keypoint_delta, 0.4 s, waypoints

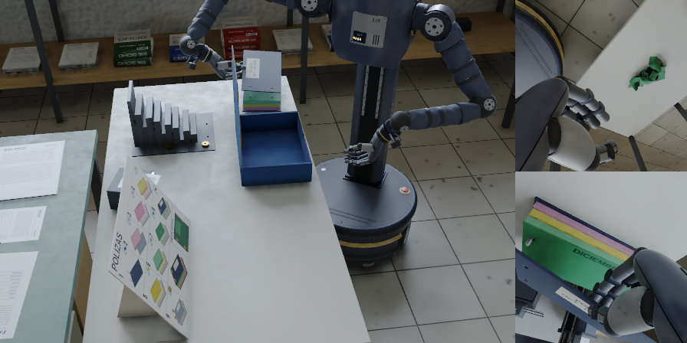R -74 1136 2065, 99 -7 -14, 9 98 15, 0, tips 15 38 124, 22 52 126, 4 51 125, -12 50 120, -27 48 109. L 301 1309 1736, -97 21 9, -21 -98 2, 24, tips 15 -28 124, 21 -66 125, 4 -66 125, -12 -67 122, -28 -69 109. Base. Camera 2046, -1 62 78, 100 2 0

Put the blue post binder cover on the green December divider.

R501528487497484498500484500t501528486i498486494m501493496r500498499l500501500 L500500500499495500501504500t500500500i500500500m500500500r500500500l500500500 B500500500
